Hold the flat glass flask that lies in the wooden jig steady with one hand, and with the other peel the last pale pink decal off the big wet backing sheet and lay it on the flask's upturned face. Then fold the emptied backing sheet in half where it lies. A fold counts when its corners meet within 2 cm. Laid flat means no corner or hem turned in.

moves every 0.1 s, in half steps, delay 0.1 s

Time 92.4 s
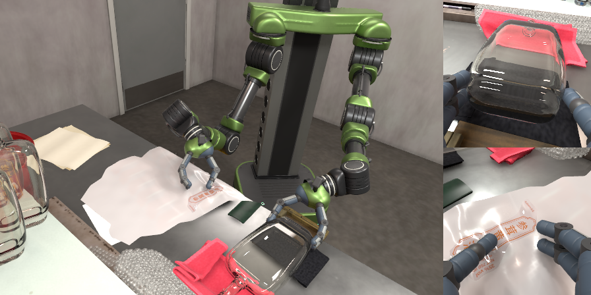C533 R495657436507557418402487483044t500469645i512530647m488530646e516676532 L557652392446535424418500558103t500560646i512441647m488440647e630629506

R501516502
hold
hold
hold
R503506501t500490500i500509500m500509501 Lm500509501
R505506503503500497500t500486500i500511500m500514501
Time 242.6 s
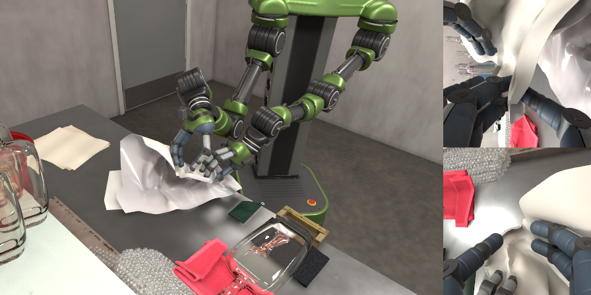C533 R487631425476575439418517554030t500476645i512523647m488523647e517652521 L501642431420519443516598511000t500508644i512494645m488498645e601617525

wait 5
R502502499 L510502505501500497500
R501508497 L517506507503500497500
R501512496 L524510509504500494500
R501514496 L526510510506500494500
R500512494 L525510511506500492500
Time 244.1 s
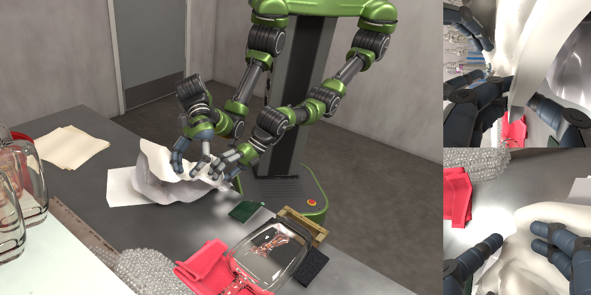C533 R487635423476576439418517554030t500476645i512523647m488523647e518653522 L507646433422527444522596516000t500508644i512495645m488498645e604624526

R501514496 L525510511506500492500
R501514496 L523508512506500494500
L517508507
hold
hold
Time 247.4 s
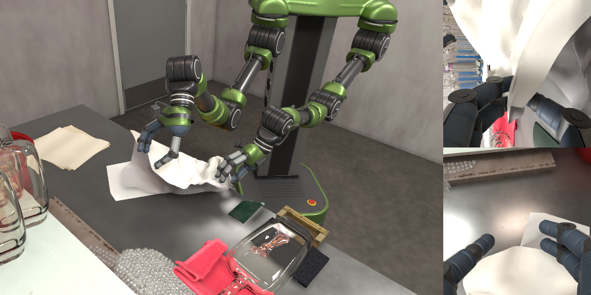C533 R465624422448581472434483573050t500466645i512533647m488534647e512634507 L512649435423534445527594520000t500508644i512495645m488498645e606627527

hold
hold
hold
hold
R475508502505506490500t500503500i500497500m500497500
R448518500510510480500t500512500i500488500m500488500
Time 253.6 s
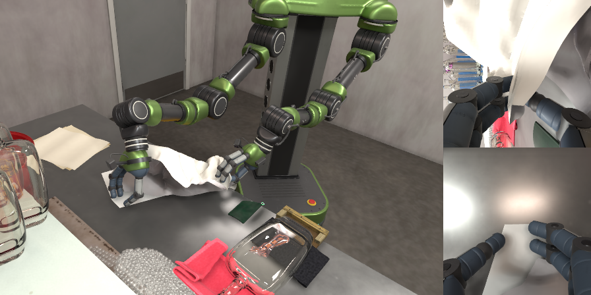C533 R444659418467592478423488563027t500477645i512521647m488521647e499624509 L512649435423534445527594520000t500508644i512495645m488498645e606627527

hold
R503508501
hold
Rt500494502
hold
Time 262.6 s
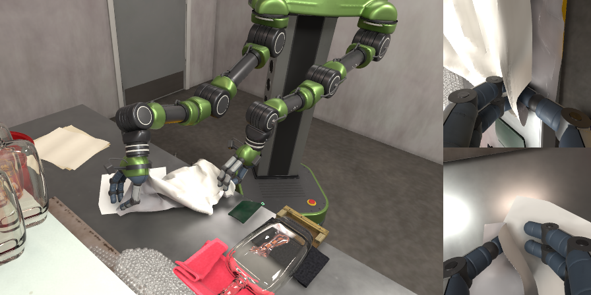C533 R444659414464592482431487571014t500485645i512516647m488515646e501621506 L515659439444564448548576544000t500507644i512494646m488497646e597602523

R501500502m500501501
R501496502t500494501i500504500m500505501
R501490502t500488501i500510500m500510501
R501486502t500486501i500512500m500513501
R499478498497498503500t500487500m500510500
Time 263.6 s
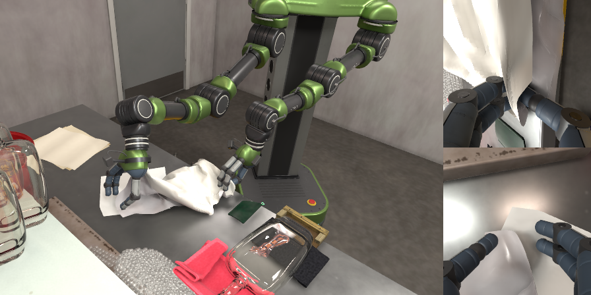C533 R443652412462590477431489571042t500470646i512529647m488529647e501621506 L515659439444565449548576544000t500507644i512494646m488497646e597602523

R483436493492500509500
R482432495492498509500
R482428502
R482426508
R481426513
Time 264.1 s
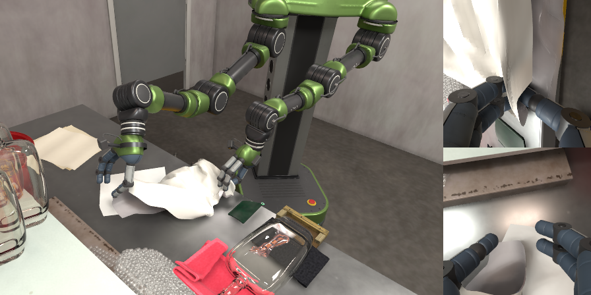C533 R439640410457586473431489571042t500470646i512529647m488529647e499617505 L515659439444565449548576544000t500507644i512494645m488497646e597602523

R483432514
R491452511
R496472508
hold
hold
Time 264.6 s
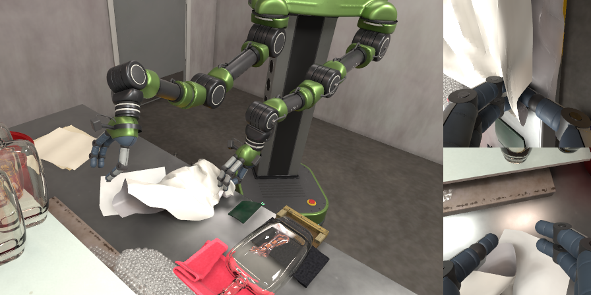C533 R437630412457586472431489571042t500470646i512529647m488529647e496611505 L515659439444565449548576544000t500507644i512494645m488497646e597602523

hold
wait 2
R508498504500514494500t500497500i500503500m500503500
R512498505499526485500t500495500i500505500m500505500
R516498505501536479500
R518498505501540477500
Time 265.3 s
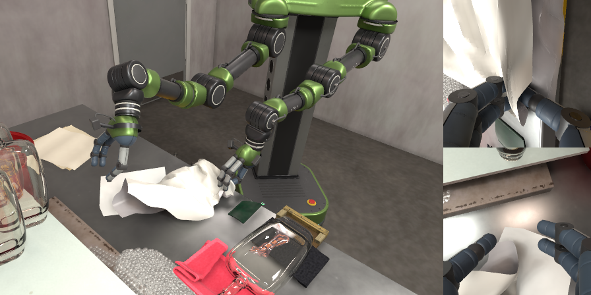C533 R437630412459588476437491577048t500467646i512532647m488532647e497611505 L515659439444565449548576544000t500507644i512494645m488497646e597602523

R519498506500540475500i500502500
R519498506500542475500
R517498507500542475500
R517498507500542475500
R517498507501540477500
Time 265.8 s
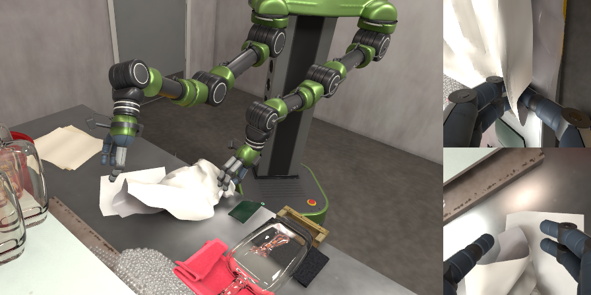C533 R440630413468594486458499591051t500465646i512534647m488534647e498609503 L515659439444565449548576544000t500507644i512494645m488497646e597602523

R517496507501540477500
R517498507501540477500
R517498507500542475500
R517500507500542475500
R516500505498542475500
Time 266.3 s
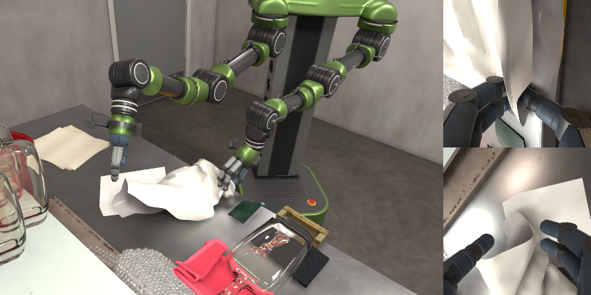C533 R444630415484598494488504599051t500465646i512534647m488534647e498606502 L515659439444565449548576544000t500507644i512494645m488497646e597602523

R515502506500542475500
R515504506501540477500
R518512505505538477500
R521522501508534480500
R523534501513530481500
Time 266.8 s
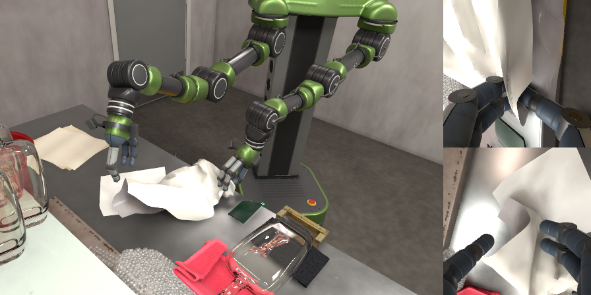C533 R447632415499600498517502598051t500465646i512534647m488534647e498604502 L515659439444565449548576544000t500507644i512494645m488497646e597602523

R521542501513526483500
R519544506511518488500
R516542510
R511540513
R509536514
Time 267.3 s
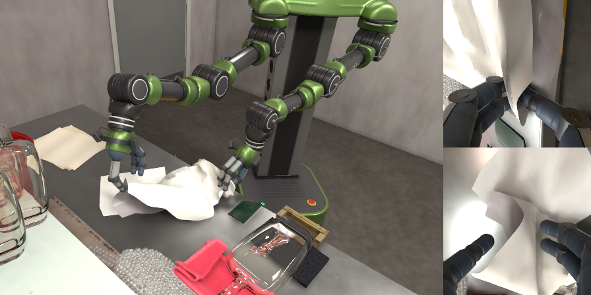C533 R451640416509599504531493595051t500465646i512534647m488534647e499601500 L515659439444565449548576544000t500507644i512494645m488497646e597602523

R506526513
hold
hold
R503500503
hold
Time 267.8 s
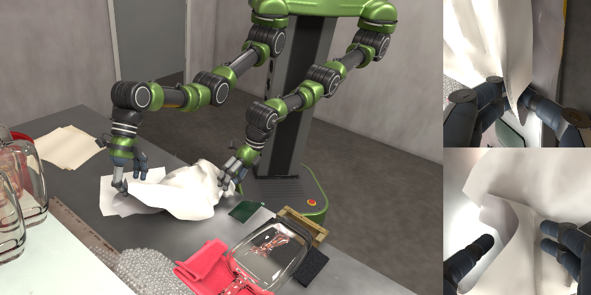C533 R452644417509600504531493595051t500465646i512534647m488534647e499608501 L515659439444565449548576544000t500507644i512494645m488497646e597602523

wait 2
Rt500504500i500496500m500496500
R503498503t500505500i500495500m500495500
R503500503t500505500i500495500m500495500
Rt500505500i500495500m500495500
R505502503t500505500i500494500m500495500
Rt500505500m500495500
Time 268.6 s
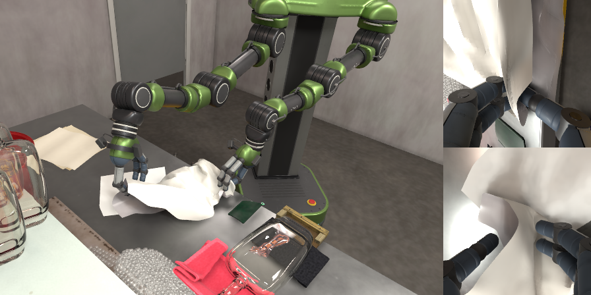C533 R452645417509599504531493595040t500471646i512528647m488528647e500608502 L515659439444565449548576544000t500507644i512494645m488497646e597602523

R505500503t500505500i500494500m500495500
R505500503t500505500i500494500m500495500
Rt500506500i500494500m500495500
Rt500506500i500494500m500495500
Rt500506500i500494500m500495500
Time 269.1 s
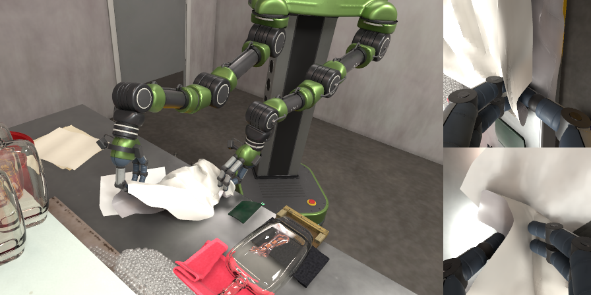C533 R453645417509600504531493595024t500479646i512520647m488521647e500609502 L515659439444565449548576544000t500507644i512494645m488497646e597602523

Rt500506500i500494500m500495500
Rt500506500i500494500m500495500
Rt500506500i500494500m500495500
Rt500506500i500494500m500495500
Rt500506500i500494500m500494500
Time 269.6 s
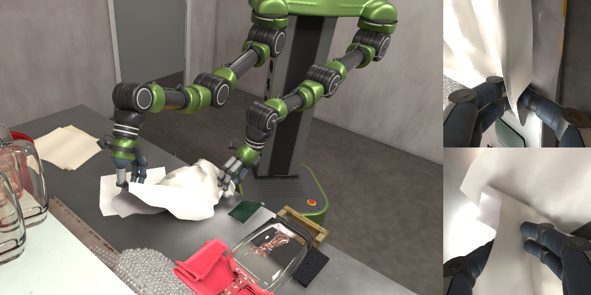C533 R453645417509600504531493595007t500488646i512511647m488514647e500609502 L515659439444565449548576544000t500507644i512494645m488497646e597602523

Rt500506500i500494500m500494500
Rt500506500i500494500m500494500
Rt500506499i500494499m500494499
Rt500506499i500493499m500493499
Rt500503499m500493499
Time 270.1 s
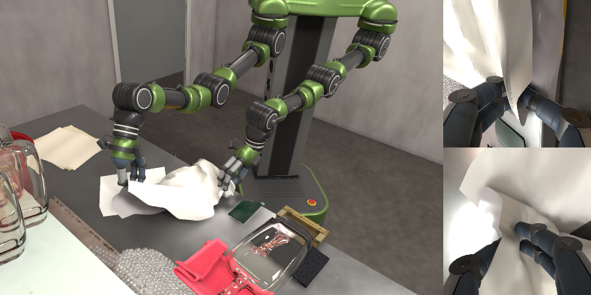C533 R453645417509599504531493595000t500494646i512506648m488508648e500609502 L515659439444565449548576544000t500507644i512494646m488497646e597602523

Rt500502499m500492499
Rt500507497i500493497m500494497
Rt500513494i500489495m500491495
Rt500519491i500485493m500487493
Rt500519490i500485492
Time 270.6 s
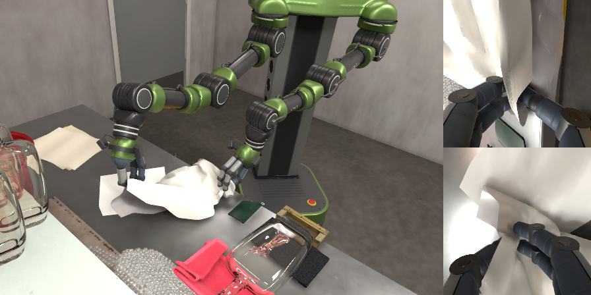C533 R453645417509599504531493595000t500494646i512504648m488505647e500609502 L515659439444565449548576544000t500507644i512494646m488497646e597602523

hold
hold
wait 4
R492498502501500504500
R482500504501500508500
R473500502502502512500
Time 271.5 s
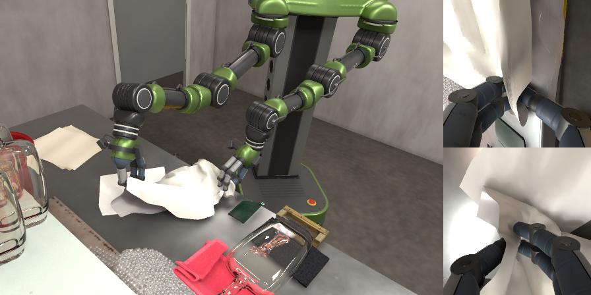C533 R453645417509600505531493595000t500496646i512505648m488505647e500609502 L515659439444565449548576544000t500507644i512494646m488497646e597602523

R470500504502502512500
R469500502502502514500
R470498504502500514500t500517491
R472500503502500514500
R472498503502502512500
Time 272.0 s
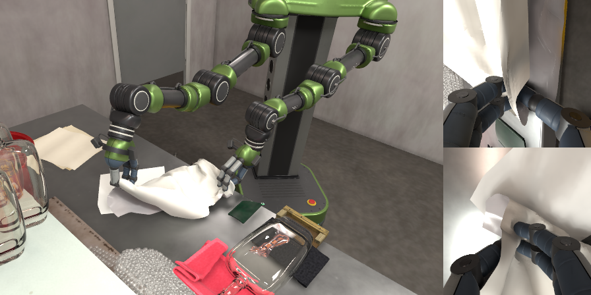C533 R447646417501600507532494594000t500496646i512505648m488505647e499606501 L515659439443564449548576544000t500507644i512494646m488497646e597602523

R469500502502502512500
R470500504502502514500
R470500504502502514500
R470498504502502514500
R478496503
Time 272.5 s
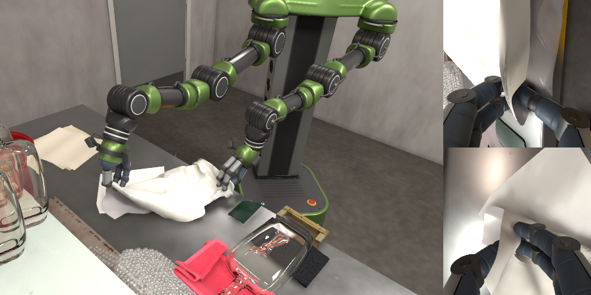C533 R441647417493599509534494594000t500496646i512505648m488506647e499602500 L514659439443564449547577543000t500506643i512492646m488497646e597602523

hold
R493494504 Lt500490495
hold
hold
R499494504499500503500
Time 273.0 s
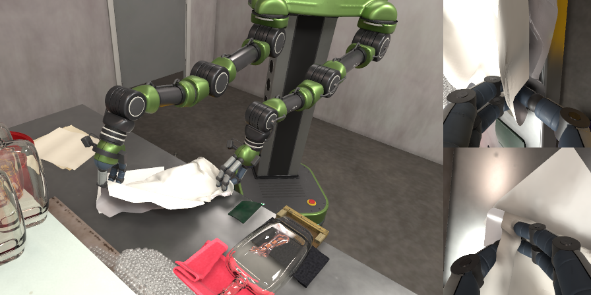C533 R438647417490599510534494594000t500496646i512505648m488506647e498599500 L514659439443564449548577543000t500506643i512492647m488497646e597602523

hold
hold
Lm500511495
hold
hold
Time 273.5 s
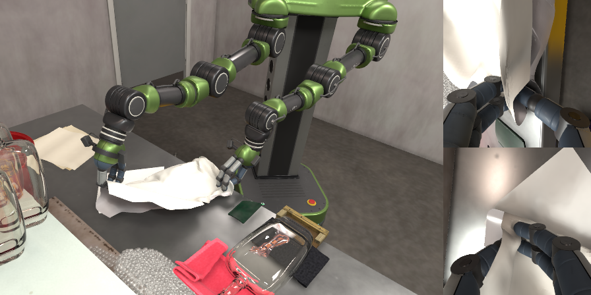C533 R437647417489599510534494594000t500496646i512505648m488506647e498599500 L514659439443564449548577543000t500505643i512492647m488497646e597602523

hold
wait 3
R501502508502500506500
R499506515508500512500
R500512519511500515500
R501512523512500517500
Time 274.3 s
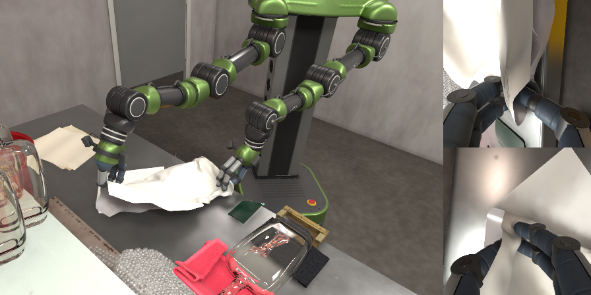C533 R437648418487599511534494594000t500496646i512505648m488506647e499601500 L514659439443564449548576543000t500505643i512492647m488497646e597602523

R501514523512500517500
R499514523513500519500
R501516523513502519500
R501516523514502518500
R501514523514502517500
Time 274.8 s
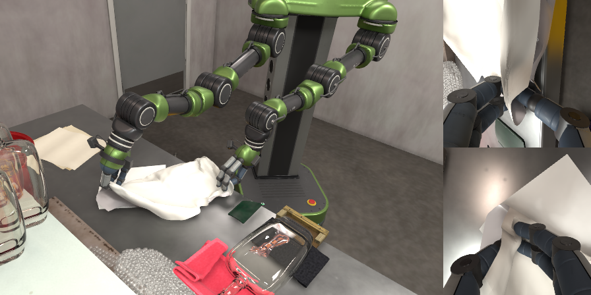C533 R437651422476595519535490593000t500496646i512505648m488505647e502609500 L515659439443564449548576544000t500505643i512492647m488497646e597602523

R501514523514500517500
Li500511495
hold
R500500506501500504500
hold
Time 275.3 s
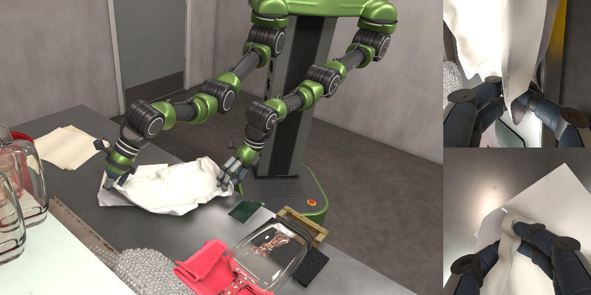C533 R437653425468591527537486592000t500496646i512505648m488505647e505614500 L515659439443565449548576544000t500505643i512493646m488496646e597602523

hold
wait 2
R501504504497500499500
R503510503495500497500
R503516503494500496500
R503518503494502496500
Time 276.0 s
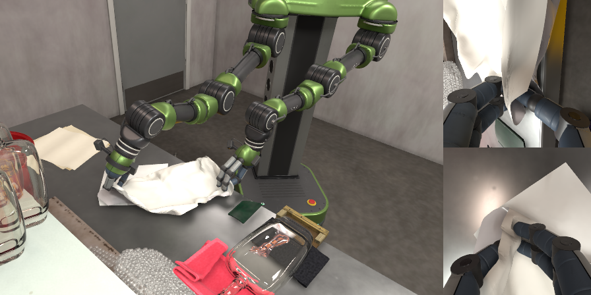C533 R437654425468591526537487592000t500496646i512505648m488505647e505615501 L515659439443565449548576544000t500505643i512493646m488496646e597602523

R503520503494502494500
R503518503494502494500
R501514504494500496500
hold
hold
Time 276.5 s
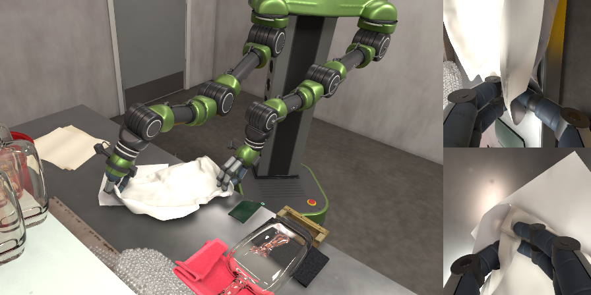C533 R437658425472593523537489592000t500496646i512505648m488505647e504617502 L515659439443565449548576544000t500505643i512493646m488497646e597602523

hold
hold
L503492503496502499500
L501484504491506499500
L497478503487508498500
L494476506485510499500
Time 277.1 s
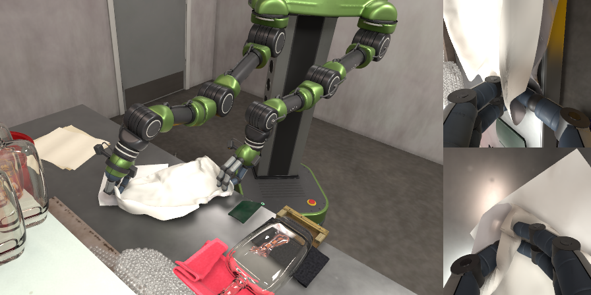C533 R437658425472594522537489592000t500496646i512505648m488505647e504618502 L515659439443564448548577542000t500506643i512493646m488497646e597604524

L486480509483510499500
L480488511483510499500
R503498503 L476492510483510499500
L477496512485508499500
hold
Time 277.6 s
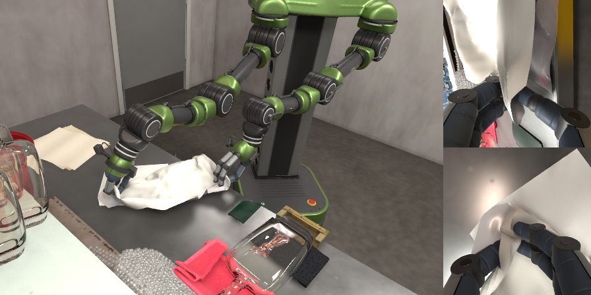C533 R437658425472594522537490592000t500496646i512505648m488505647e504618502 L511656439440559446552580530000t500506643i512493646m488497646e596610526

hold
L499496504497502499500
hold
hold
L503498503
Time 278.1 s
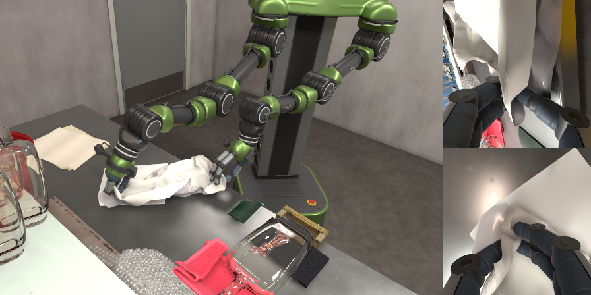C533 R437658425472594522537489592000t500496646i512505648m488505647e504618502 L509656440439557445553581525000t500506643i512494646m488497646e595610527

hold
hold
L498500507492508494500
L492500509486518488500
L487502513479528482500
L485502513477530480500
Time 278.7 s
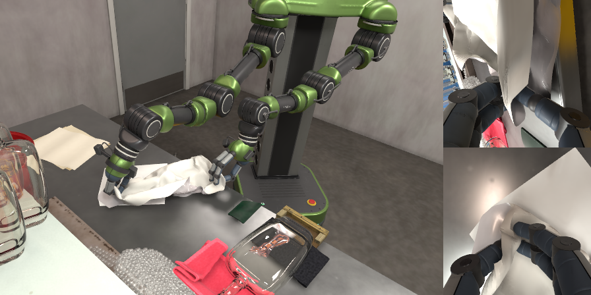C533 R437658425472594522537489592000t500496646i512505648m488505647e504618502 L508656440439557445556580520000t500506643i512494646m488496646e595610528

L485504513477530480500
L487506513477526482500
L492510509483518487500
L496512508
L500514506
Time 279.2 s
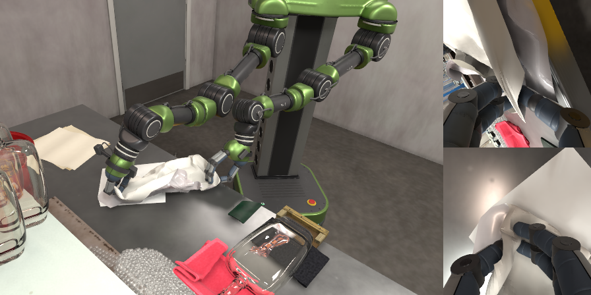C533 R437658425472594522537489592000t500496646i512505648m488505647e504618502 L505657442436557449568573497000t500506643i512494646m488496646e593609530

L504512505
L504508505
hold
hold
hold
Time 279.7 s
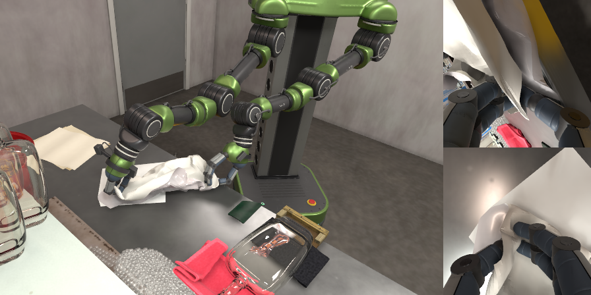C533 R437658425472594522537490592000t500496646i512505648m488505647e504618502 L504659442436557449569572494000t500506643i512494646m488496646e592608530

hold
hold
R500490500499500503500
R497482499497500505500
R492478496
R487478494497500505500
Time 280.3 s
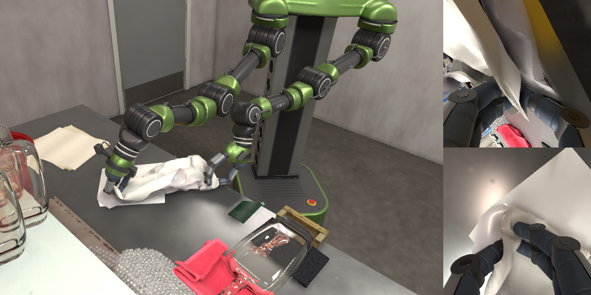C533 R437657425471593521537490592000t500496646i512505648m488505647e504618502 L504659442436557449569572494000t500506643i512494646m488496646e592607530

R483484493497502505500
R480488492496502506500
R480492492495502504500
R480492492495502504500
R479492492495502504500
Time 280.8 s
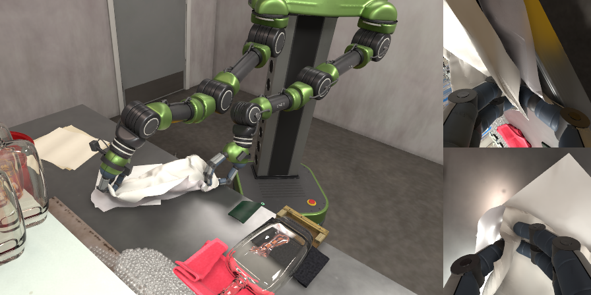C533 R433655423469593520538493592000t500496646i512505648m488504647e503614501 L504659442436557449569572494000t500506643i512494646m488496646e592607530

R481494494
R486494496497500503500
hold
hold
hold
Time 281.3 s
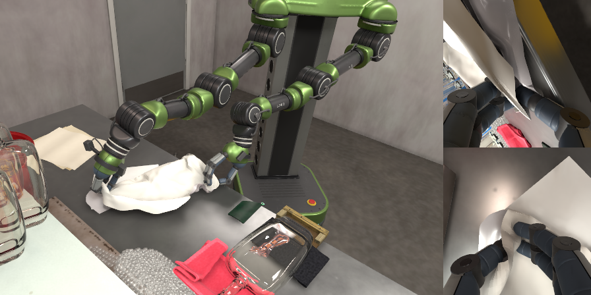C533 R430654421467593518539496592000t500496646i512505648m488505647e501609500 L504659442436557449569572495000t500506643i512493647m488496646e592607530

hold
hold
hold
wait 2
L508500504505498503500
R503498503 L508494506508494506500
